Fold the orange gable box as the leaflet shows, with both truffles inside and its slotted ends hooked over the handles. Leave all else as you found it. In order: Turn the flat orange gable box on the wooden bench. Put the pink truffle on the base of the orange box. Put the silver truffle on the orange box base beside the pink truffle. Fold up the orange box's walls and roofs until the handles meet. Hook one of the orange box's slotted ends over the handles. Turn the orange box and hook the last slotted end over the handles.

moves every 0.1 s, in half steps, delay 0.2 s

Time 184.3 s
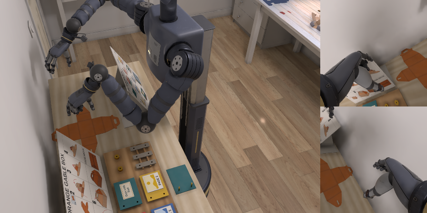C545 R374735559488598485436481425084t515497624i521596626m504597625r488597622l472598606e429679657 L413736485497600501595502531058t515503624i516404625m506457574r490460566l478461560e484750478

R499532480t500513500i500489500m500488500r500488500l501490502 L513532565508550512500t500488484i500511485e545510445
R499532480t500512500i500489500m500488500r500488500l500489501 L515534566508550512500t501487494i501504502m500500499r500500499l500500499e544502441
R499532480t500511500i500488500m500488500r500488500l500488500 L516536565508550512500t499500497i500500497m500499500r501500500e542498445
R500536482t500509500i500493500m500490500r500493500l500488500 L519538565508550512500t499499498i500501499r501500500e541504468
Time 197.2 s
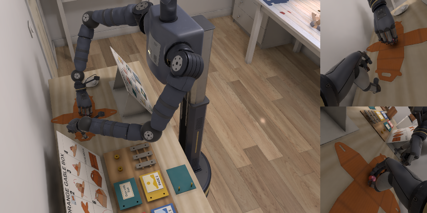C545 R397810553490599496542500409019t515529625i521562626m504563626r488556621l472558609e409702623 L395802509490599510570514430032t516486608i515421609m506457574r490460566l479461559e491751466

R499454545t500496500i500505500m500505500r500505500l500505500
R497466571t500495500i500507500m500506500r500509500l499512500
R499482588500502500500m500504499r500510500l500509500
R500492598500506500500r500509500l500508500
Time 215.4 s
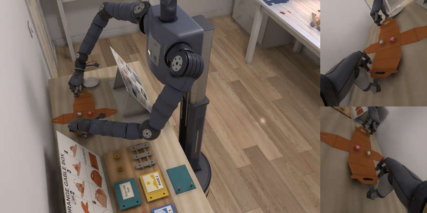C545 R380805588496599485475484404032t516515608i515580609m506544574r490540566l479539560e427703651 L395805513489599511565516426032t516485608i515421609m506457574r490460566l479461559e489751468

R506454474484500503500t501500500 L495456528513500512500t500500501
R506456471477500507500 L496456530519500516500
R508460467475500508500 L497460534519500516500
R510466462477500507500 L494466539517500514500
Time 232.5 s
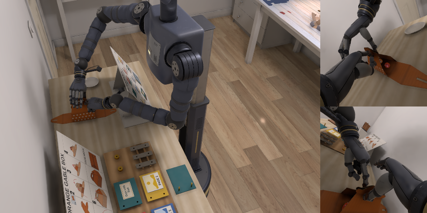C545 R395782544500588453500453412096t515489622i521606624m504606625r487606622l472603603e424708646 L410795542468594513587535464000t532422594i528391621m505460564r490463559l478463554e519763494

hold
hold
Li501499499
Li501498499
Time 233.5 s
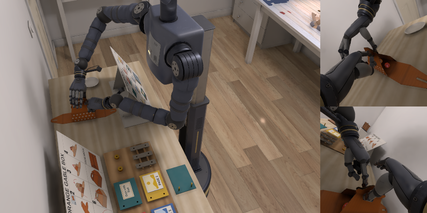C545 R395782544500588453500453412096t516490622i521606624m504606625r487606622l472603603e424708646 L410795542468594513587534464000t532422594i529390622m505460564r490463559l478463554e518763494

hold
hold
hold
Li500498499
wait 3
Li501498499
hold
hold
R500498506503498500500 L503498495500498500500e502500493
R498496513507496499500t500501500 L505496490500496500500e502500487
R499500514514492501500 L508498491498496501500e505500485
R499504511523488502500 L509500492500496503500e510502487
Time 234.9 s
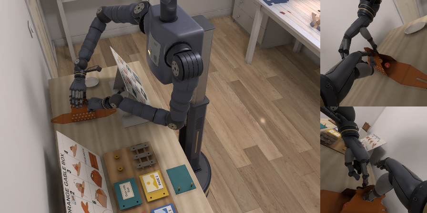C545 R395782545500589454501454411096t516490622i521606624m504606625r487606622l472603603e423706646 L410795541468594513587534465000t532422594i529390621m505460564r490463559l478463554e519763493

R499508508527486501500t500500501 L512504492501496504500e518502493
R501510507530484501500t500498501 L513504494502498506500i500501501e524502500
R502512506532482504500e457446453 L515506493502496506500e527502503
R501514507531484505500e459446449 L518508490502494506500i500502501e530502504
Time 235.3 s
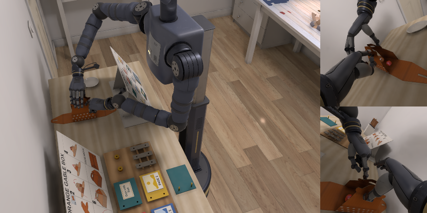C545 R395783548503595468508468406096t516490622i521606624m504606625r487606622l472603603e418700642 L412795540466593512587536467000t532422594i529388620m505460564r490463559l478463554e521764491

R501512510528488505500e468456456 L518510484e529500497
R499512511522492505500e479468466 L516510479501498502500i500501500e524500488
R499510511517496504500e487476479 L515512471
R498506513513500502500e495490491 L517516462
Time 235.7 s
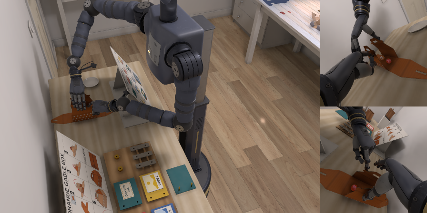C545 R395786551502600490520490403096t516488623i521606624m504606625r487606622l472603603e410689633 L415797538462592513587540471000t532422594i529390621m505460564r490463559l478463554e527764491

R498502507 L523514444500506500500
L528510431500514500500
L526506435500514500500
L519502452500512500500
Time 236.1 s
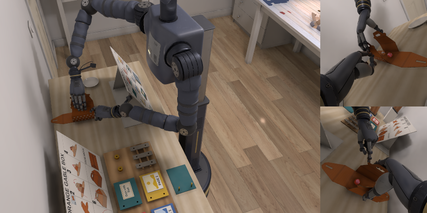C545 R395788554500600500522500402096t516488623i521606624m504606625r487606622l472603603e409686630 L419799529462591513586540470000t532422594i529390621m505460564r490463559l478463554e531763482

L509500477
hold
hold
hold
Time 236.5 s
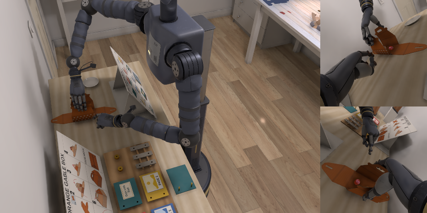C545 R395788553500600500522500402096t516488623i521606624m504606625r487606622l472603603e409686630 L424800518463591516583541462000t532422594i529390621m505460564r490463559l478463554e532759465

L502500499
hold
hold
Ri500499500m500492501r500497500l499495503
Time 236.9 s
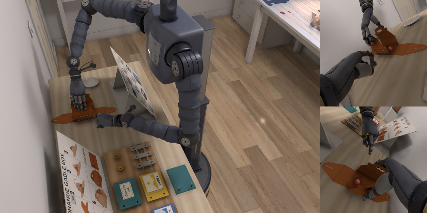C545 R395788554500600500522499402096t516488623i521606624m504606625r487606622l472603603e409686630 L424800519463591516583540462000t532422594i529390621m505460564r490463559l478463554e532759465

Ri500492502r499492502l498493504
Ri502492503m499492501r497491502l498493504
Ri504491502m498495502r497491502l498493503
Ri503491502m498496502r497491501l498493503
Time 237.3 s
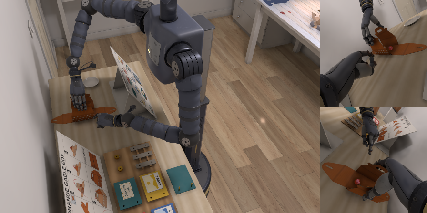C545 R395788554500600500522499402096t516488623i521604624m504600626r487603622l471599605e409686630 L424800519463591516583540462000t532422594i529390621m505460564r490463559l478463554e532759465

Ri501491502m499495502r498491501l498492503
Ri499492501m500494501r499491501l499492502
Ri499492501m500493501r500492500l499492502
Ri499491500m500493500r501492500l499492502
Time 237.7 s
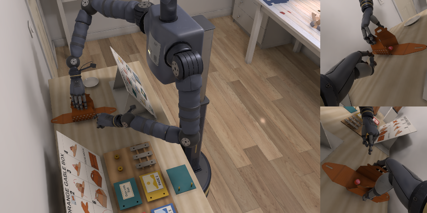C545 R395788554500600500522500402090t516488623i524592628m502595628r483591624l469591609e409686630 L424800519463591516583540462000t532422594i529390621m505460564r490463559l478463554e532759465

Ri499491500m500493500r501492500l499492501
Ri499492500m500493500r501492500l500492501
Ri500493500m500494500r501492499l500492501
Rt501508502i500493500m500494501r501492499l500492500
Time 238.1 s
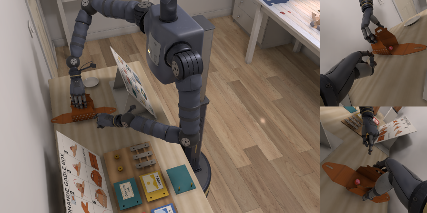C545 R395788554500600500522500402081t516488623i523582628m502586628r484581625l467580612e409686630 L424800519463591516583540462000t532422594i529390621m505460564r490463559l478463554e532759465

Rt502512502i500493499m501494500r501493499l500492500
Rt502519503i499493499m501494500r501494500l501493500
Rt501516503i499494500m501494500r501495500l502493499
Rt501516502m500494500r501495500l503493499
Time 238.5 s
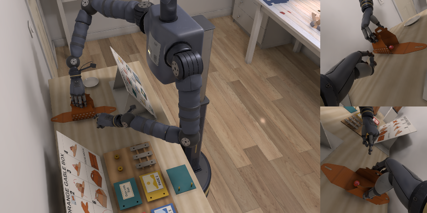C545 R395788554500600500522499402067t517494624i523573628m502579629r485572624l468570612e409686630 L424800519463591516583540462000t532422594i529390621m505460564r490463559l478463554e532759465

Rt501516501i500495500m500494500r501494499
Rt500516500i499492499m500493499r501494499l502496499
Rt501516500i499492499m500493499r501494499l502497499
Rt501516499i499492498m500493499r501494499
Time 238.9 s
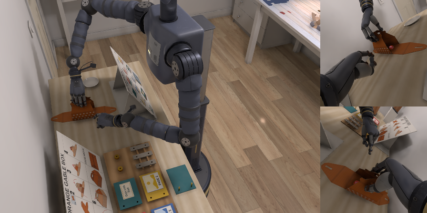C545 R395788554500600500522500402041t518513627i522567628m503571629r486565624l470562611e409686630 L424800519463591516583540462000t532422594i529390621m505460564r490463559l478463554e532759465

Rt501516498i500492498m501494499r500494499l501498499
Rt499516497i500492498m501493498r500495499l501498499
Rt498516497m501493498
Rt499515496m500494498
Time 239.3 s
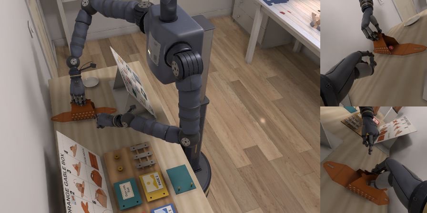C545 R395788554500600500522500402016t519530627i521559627m503563628r487558622l472559610e409686630 L424800519463591516583540462000t532422594i529390621m505460564r490463559l478463554e532759465

Rt499511497m500496499
Rt499503498r501498499
hold
hold
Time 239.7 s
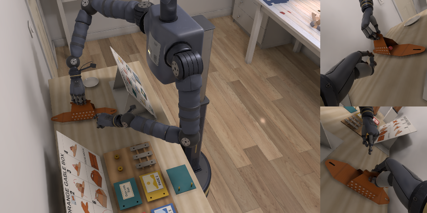C545 R395788554500600500522500402000t518542625i521556626m504556626r487555622l473557609e409686630 L424800519463591516583540462000t532422594i529390621m505460564r490463559l478463554e532759465

Rt498499500r500501500
Rm500498500r499500500l500499500
Rt498504499i499496499m500498499r500494500l500493500 L502502496
Rt500513496i499493498m500497499r500493500 L505502488501498502500
